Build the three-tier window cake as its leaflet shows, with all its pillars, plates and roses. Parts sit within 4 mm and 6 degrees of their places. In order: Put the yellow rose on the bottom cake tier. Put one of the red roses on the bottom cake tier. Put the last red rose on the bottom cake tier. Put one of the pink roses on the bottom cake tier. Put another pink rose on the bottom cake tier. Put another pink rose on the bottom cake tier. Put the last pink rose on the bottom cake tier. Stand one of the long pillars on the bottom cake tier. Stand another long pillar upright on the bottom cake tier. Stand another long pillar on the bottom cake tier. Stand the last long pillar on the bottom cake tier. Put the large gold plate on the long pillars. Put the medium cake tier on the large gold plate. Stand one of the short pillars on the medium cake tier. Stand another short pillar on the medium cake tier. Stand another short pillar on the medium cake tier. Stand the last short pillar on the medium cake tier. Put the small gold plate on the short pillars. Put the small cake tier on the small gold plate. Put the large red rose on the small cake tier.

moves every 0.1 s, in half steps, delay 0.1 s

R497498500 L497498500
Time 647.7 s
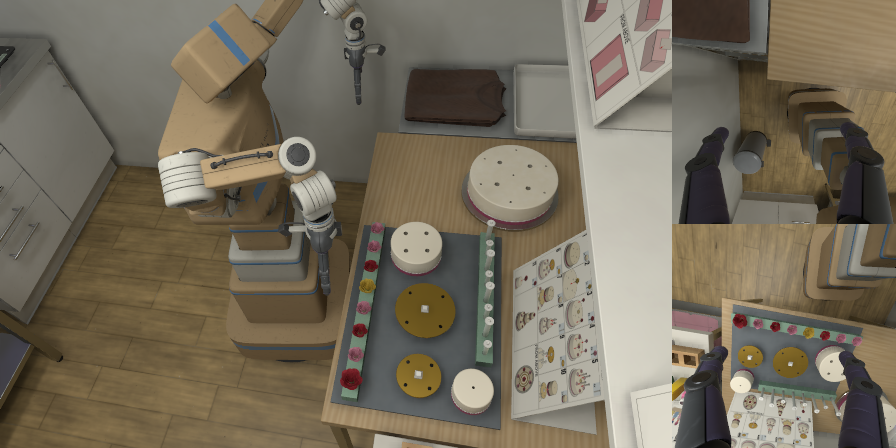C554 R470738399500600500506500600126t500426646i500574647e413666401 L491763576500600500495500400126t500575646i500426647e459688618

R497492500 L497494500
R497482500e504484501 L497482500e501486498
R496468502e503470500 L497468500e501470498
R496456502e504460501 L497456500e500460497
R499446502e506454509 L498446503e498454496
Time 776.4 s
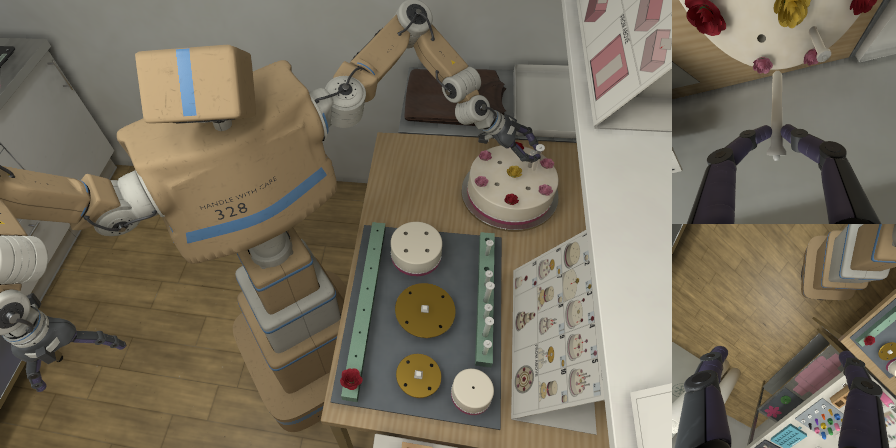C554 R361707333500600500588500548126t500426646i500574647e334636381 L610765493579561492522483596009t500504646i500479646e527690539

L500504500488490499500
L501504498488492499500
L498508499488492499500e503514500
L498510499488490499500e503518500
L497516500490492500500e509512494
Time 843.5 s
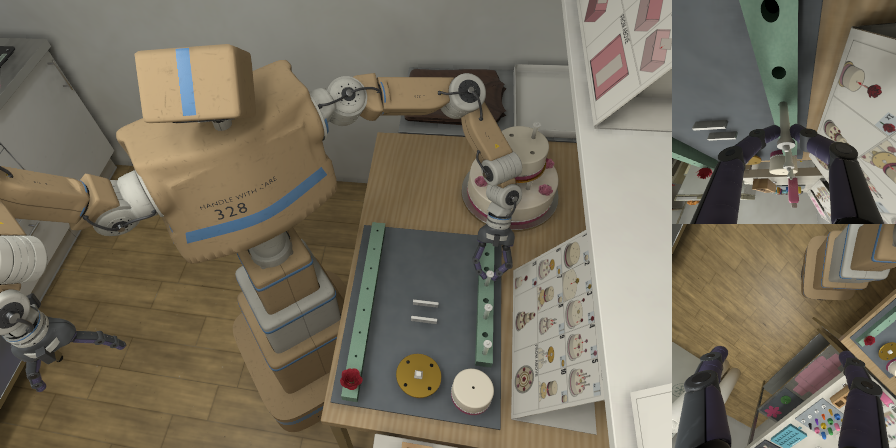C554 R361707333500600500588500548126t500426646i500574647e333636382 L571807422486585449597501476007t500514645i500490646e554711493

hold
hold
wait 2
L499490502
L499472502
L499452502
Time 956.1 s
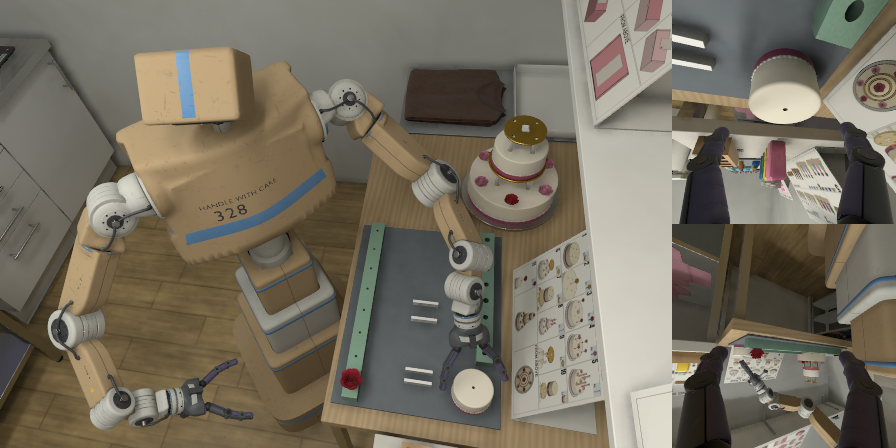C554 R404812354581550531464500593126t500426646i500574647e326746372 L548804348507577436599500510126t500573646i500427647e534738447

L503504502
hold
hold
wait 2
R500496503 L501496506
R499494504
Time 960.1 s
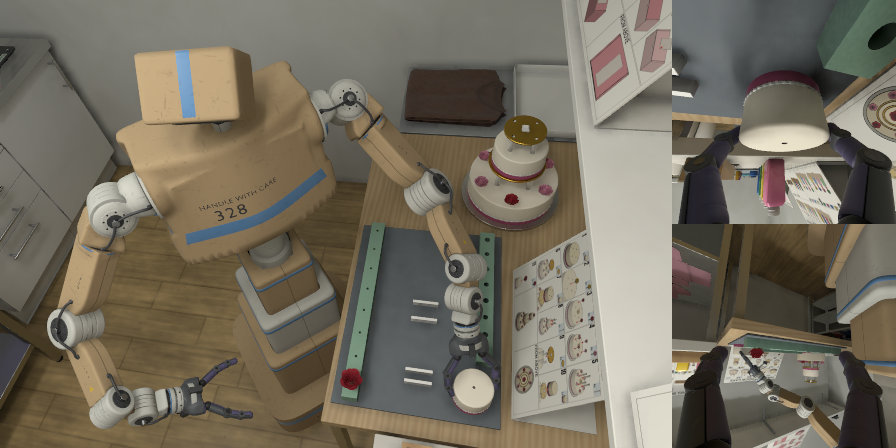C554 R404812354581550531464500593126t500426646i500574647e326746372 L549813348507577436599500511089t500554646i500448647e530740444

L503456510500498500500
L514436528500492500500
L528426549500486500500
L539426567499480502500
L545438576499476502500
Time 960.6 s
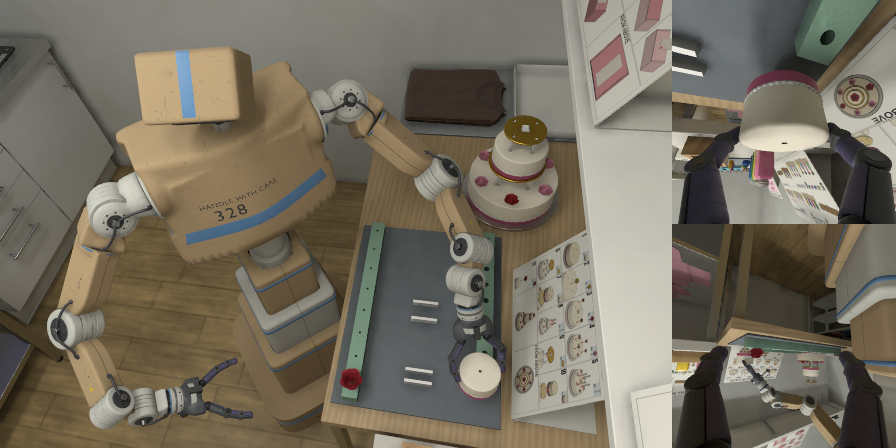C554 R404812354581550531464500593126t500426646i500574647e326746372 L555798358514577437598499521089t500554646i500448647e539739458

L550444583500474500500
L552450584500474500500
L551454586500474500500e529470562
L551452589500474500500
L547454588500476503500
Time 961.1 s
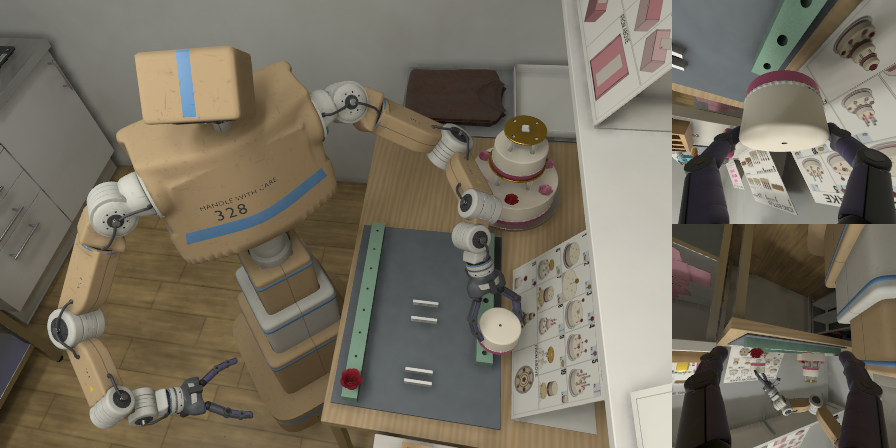C554 R404812354581550531464500593126t500426646i500574647e326746372 L569785380529576442590499544089t500554646i500448647e547732477

L545452589500474503500
L544450591500472500500
L541454588500474500500
L540452593502474501500
L537452593502474501500
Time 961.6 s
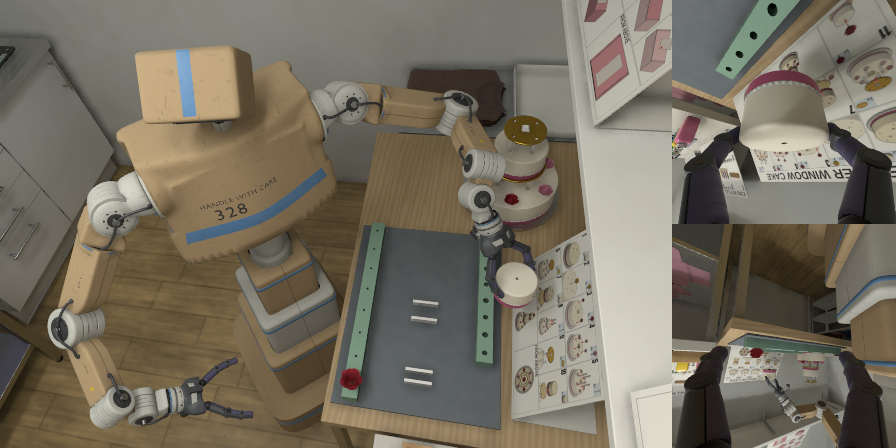C554 R404812354581550531464500593126t500426646i500574647e326746372 L581773405542576451577500564089t500554646i500448647e551720494

L536452592500474500500
L535452594500472500500
L533452595500472500500
L531450596502474501500
L528450596502474501500
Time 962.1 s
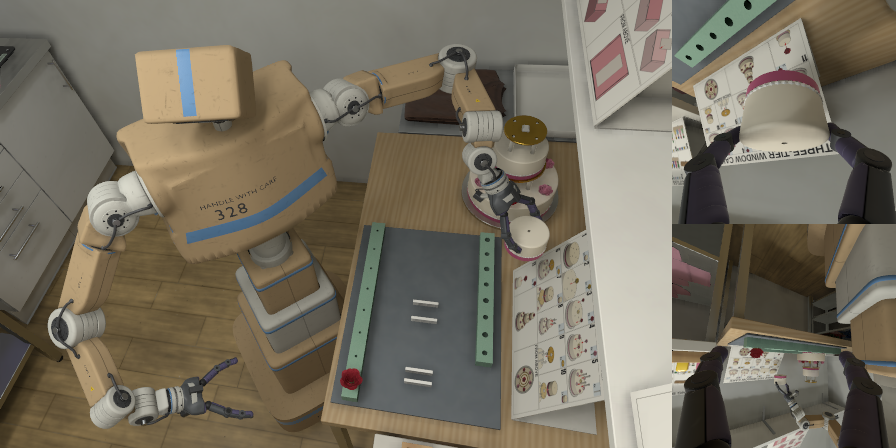C554 R404812354581550531464500593126t500426646i500574647e326746372 L591759432553576464557500582089t500554646i500448647e551695510

L525450596500474500500
L522452594500474500500
L522450597500474500500
L519452597500474500500
L518452596500474500500
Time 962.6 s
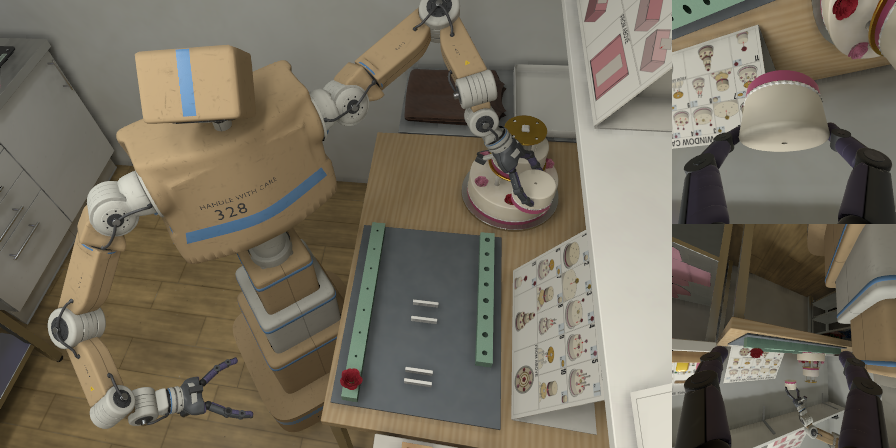C554 R404812354581550531464500593126t500426646i500574647e326746372 L597748456560576476537500593089t500554646i500448647e539668519

L517452598502474501500
L514452598503474500500
L513452600501474498500
L510452600500474500500
L510454600500474500500
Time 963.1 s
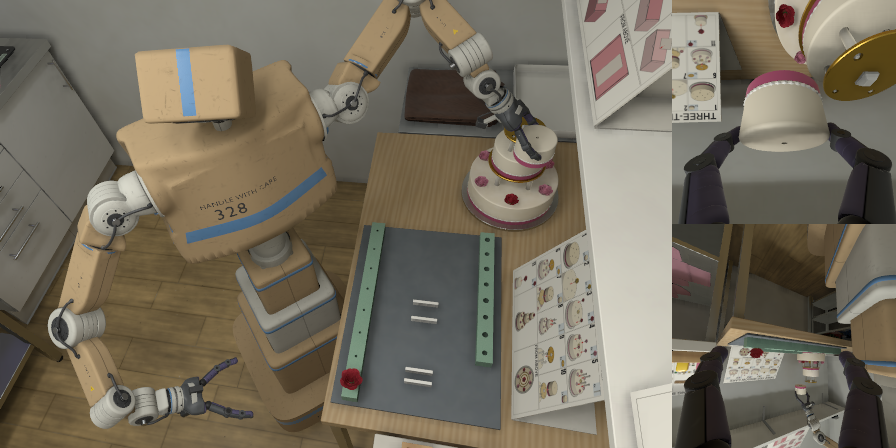C554 R404812354581550531464500593126t500426646i500574647e326746372 L601735486564576492511501599089t500554646i500448647e525658527

L508456599502474501500
L507466590502480501500
L507478580501486498500e472508527
L503498555501492498500e487528530
L500514530e500528520
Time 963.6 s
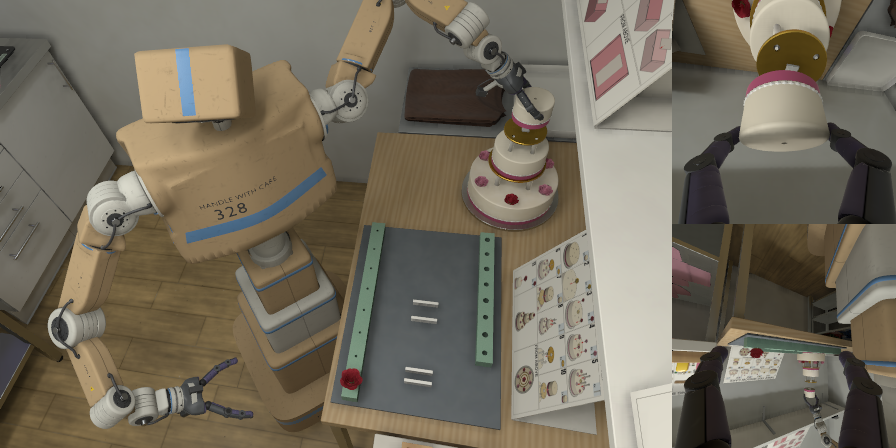C554 R404812354581550531464500593126t500426646i500574647e326746372 L603730505565576502497500600089t500554646i500448647e516658534

L498514509
hold
hold
hold
hold
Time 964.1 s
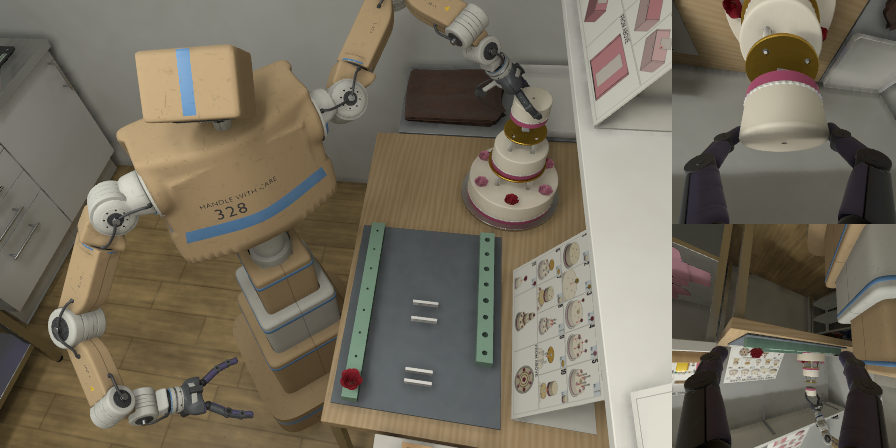C554 R404812354581550531464500593126t500426646i500574647e326746372 L603732506565576502497500600089t500554646i500448647e516660534

hold
hold
L496496499
hold
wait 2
L497496500500492500500
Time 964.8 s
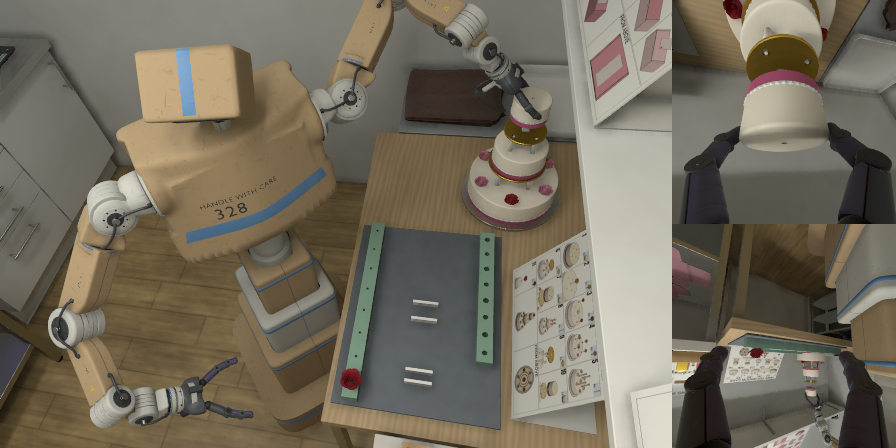C554 R404812354581550531464500593126t500426646i500574647e326746372 L603732506565576503496500600089t500554646i500448647e516660534

L497498500500484500500
L498500499500478500500
L498502499500474500500
L498504499500470500500
L498504499500466500500
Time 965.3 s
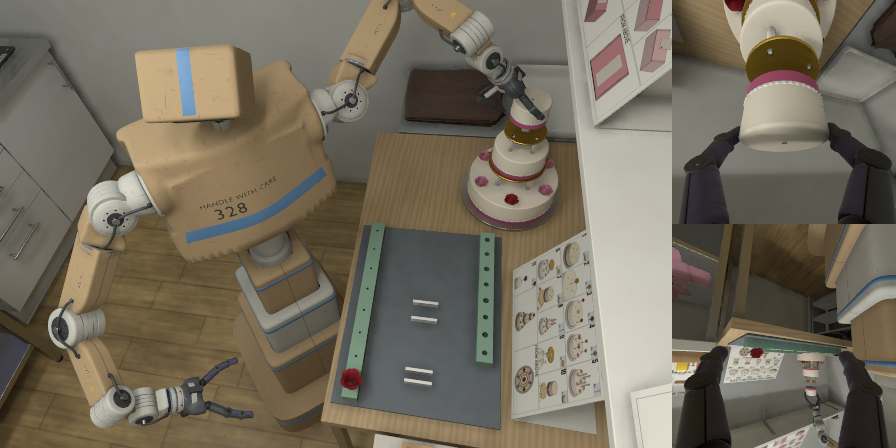C554 R404812354581550531464500593126t500426646i500574647e326746372 L603733506562577516476500597089t500554646i500448647e523658528

L498506499500466500500
L498510499500466500500
L498516499500468500500
L500520500500472500500e538504456
L498522499500482500500e526500465
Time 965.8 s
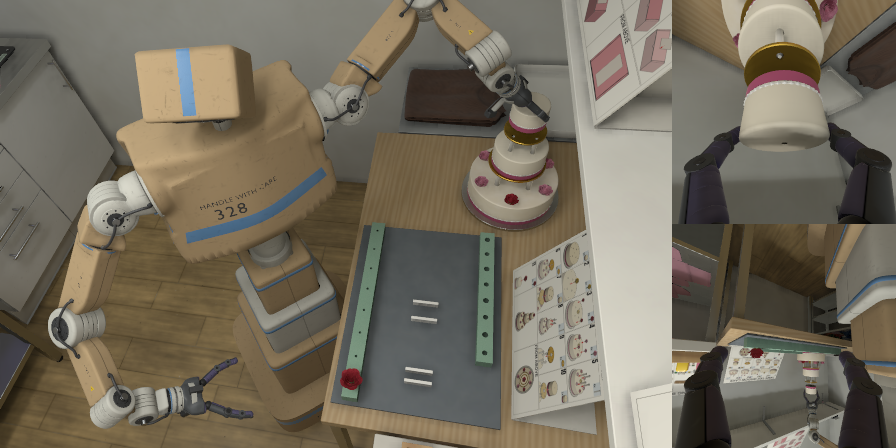C554 R404812354581550531464500593126t500426646i500574647e326746372 L604738506554577533448500585089t500554646i500448647e534659517

L497522500500490500500e517502478
L496518502e511506488
L496516502e508508496
L497514500
L497512500
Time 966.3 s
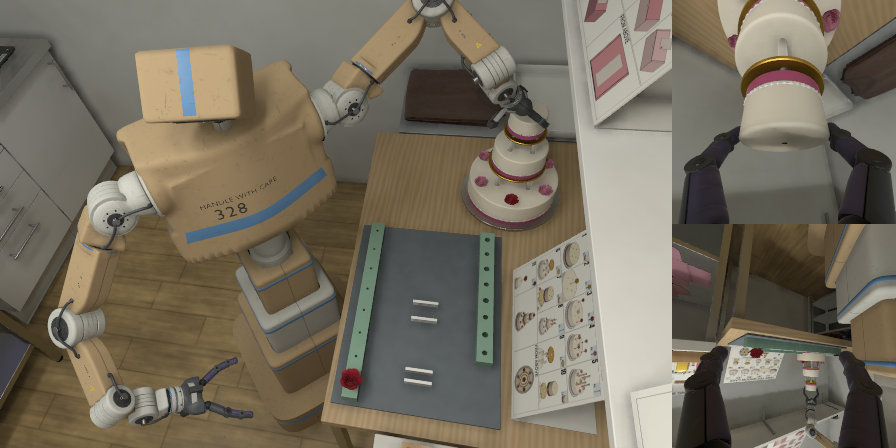C554 R404812354581550531464500593126t500426646i500574647e326746372 L604744505553577536444500583089t500554646i500448647e538660514

hold
hold
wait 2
L499498502
Lt500488500i500519499
Lt500500501i500500501
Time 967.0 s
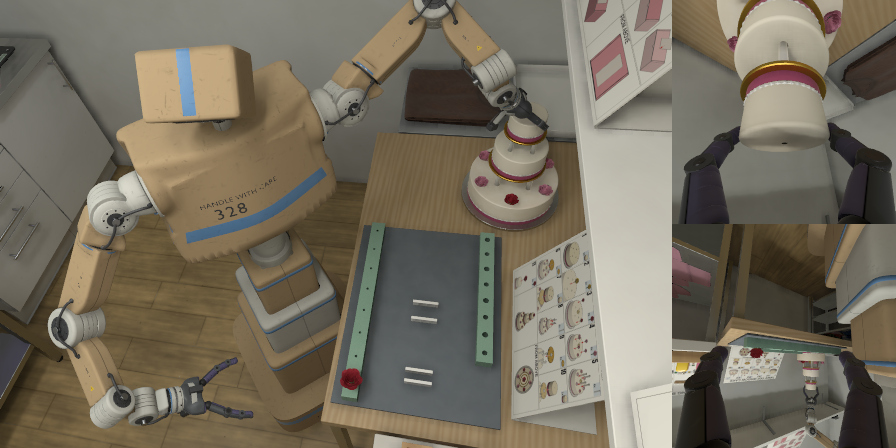C554 R404812354581550531464500593126t500426646i500574647e326746372 L604745505553577536444500583090t500554646i500448647e538661514

L498496503t500502500i500498500
Lt500503500i500496500
Lt500510500i500490500
Lt500512500i500487500
L497486500t500508499i500491499
L497466500t500502499i500497499
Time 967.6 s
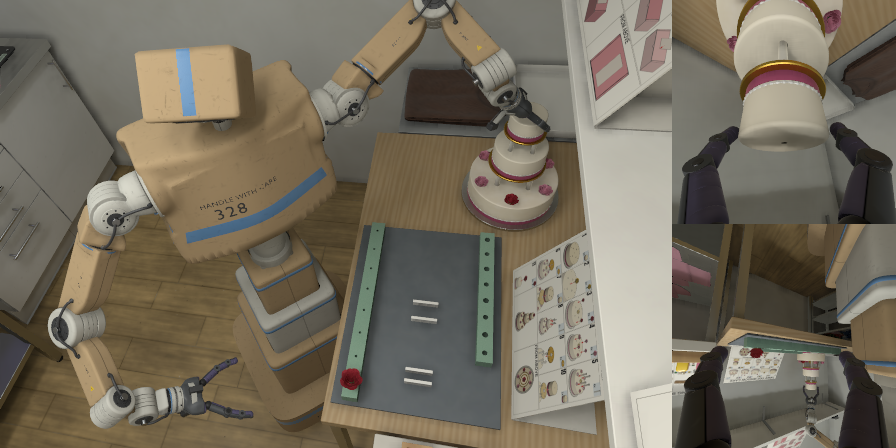C554 R404812354581550531464500593126t500426646i500574647e326746372 L604745506553577536444500583115t500567646i500435647e538660514

L497454500
L497454500
L499466502
L499482502
hold
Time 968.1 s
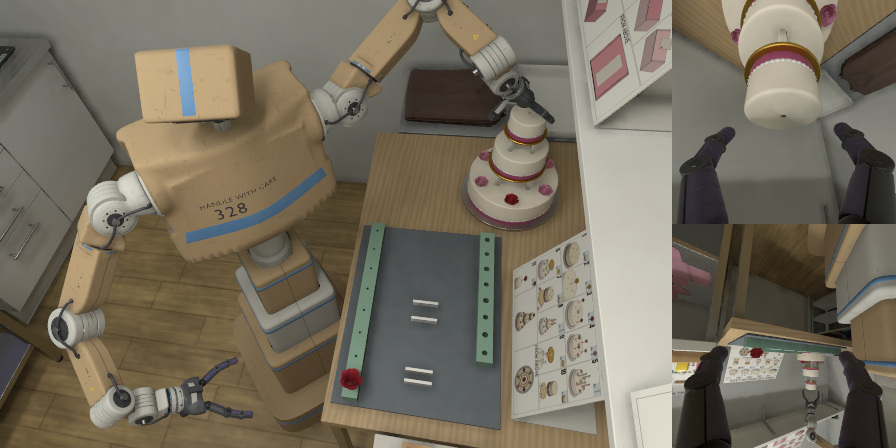C554 R404812354581550531464500593126t500426646i500574647e326746372 L604735505553577536444500583116t500567646i500434646e534656514

hold
L489484502498500499500t500486500i500513500
L480468500494502498500
L462462497487508500500t500489500i500512500
L445466493482514504500t500495500
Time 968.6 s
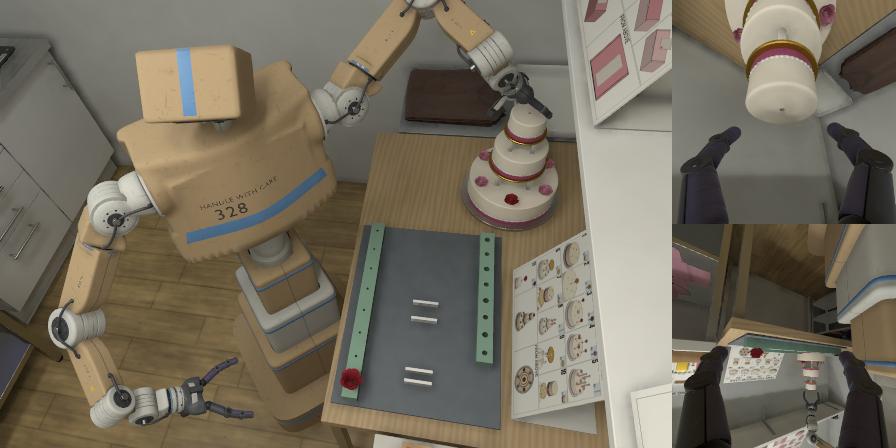C554 R405812354581550531464500593126t500426646i500574647e326746372 L601731505554578533446503584092t500554646i500445646e528653519

L438490486480520510500i500506500
L439518474481526516500t500496500i500505500
L446540465483528520500t500503500
L454552458484530521500t500494501i500516500
L456560449487532520500t500497500i500502500
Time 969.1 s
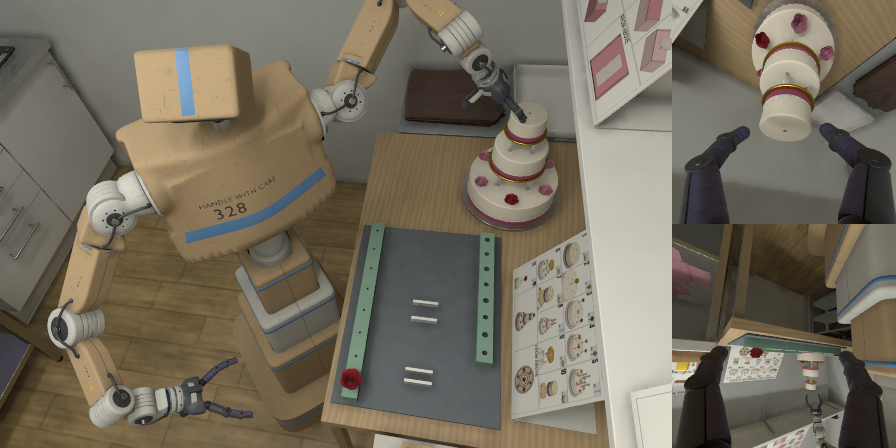C554 R404812354581550531464500593126t500426646i500574647e326746372 L584737496547588505466513593078t500550646i500456647e519657531

L457562445488532519500i500502500
L455564441490532517500t500499500i500494500
L453566437491534516500
L455564434492532514500
L454566428492534514500
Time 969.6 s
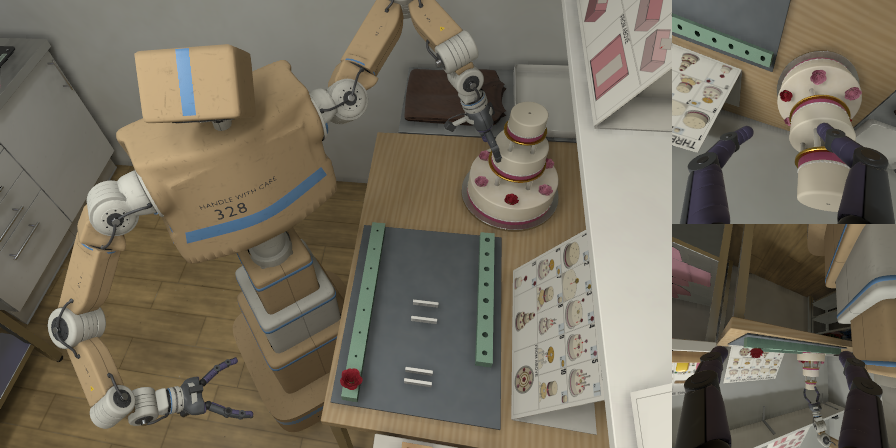C554 R404812354581550531464500593126t500426646i500574647e326746372 L574753481533593487491517598075t500547646i500455647e526667532

L454564425493534512500
L454560425493534510500
L452558424491534508500
L449556421492536507500
L449552419492534507500
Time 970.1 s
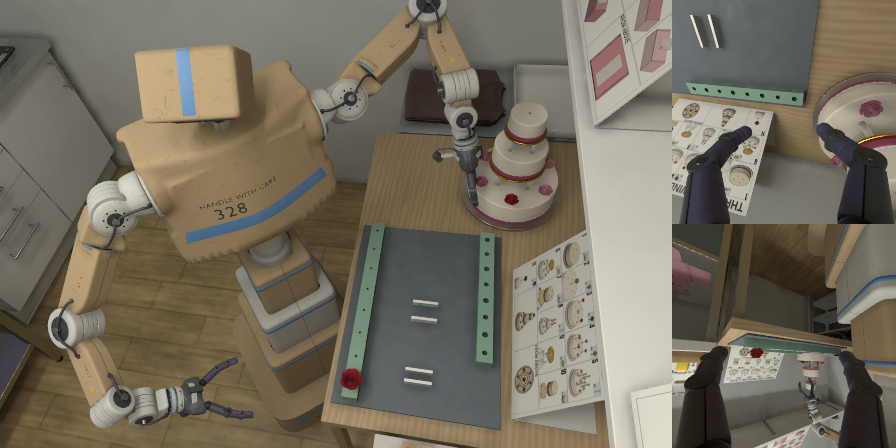C554 R404812354581550531464500593126t500426646i500574647e326746372 L560773457516595472523524594076t500546646i500454647e540680524

L447550417492534507500
L445544416492536504500
L445534416492536501500
L444528418492536501500
L443526417492536501500
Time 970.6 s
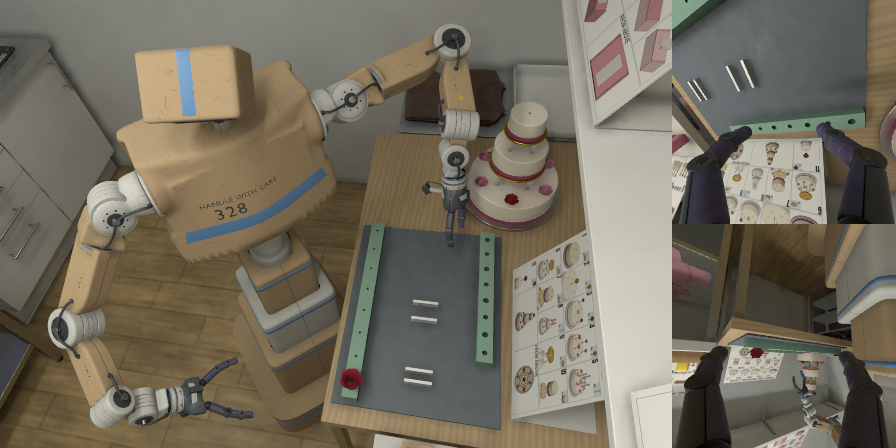C554 R404812354581550531464500593126t500426646i500574647e326746372 L547783436502593463549531581076t500546646i500454647e550698510

L441520418491536498500
L443518419491536498500
L440516420491536498500
L441512423491536496500
L439510424489536494500
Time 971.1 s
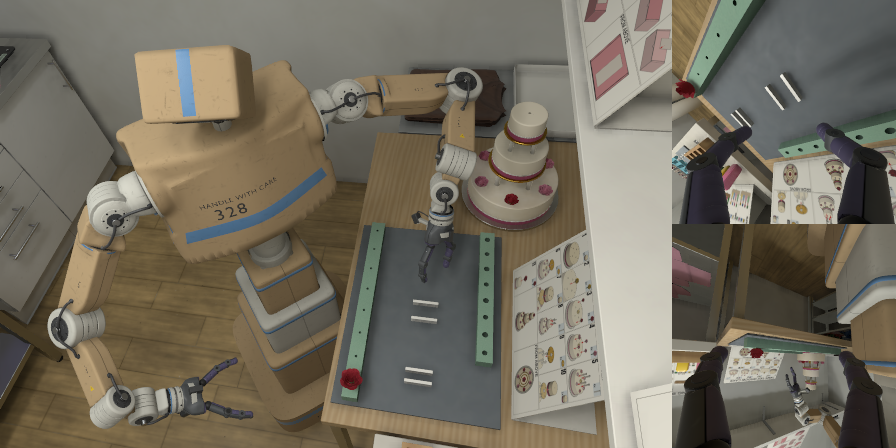C554 R404812354581550531464500593126t500426646i500574647e326746372 L531790413489590458574536557076t500546646i500454647e553716491

L440508427489536494500
L440506430490536493500e491534423
L441504433490534493500
L441502435490534493500
L440502437489534492500
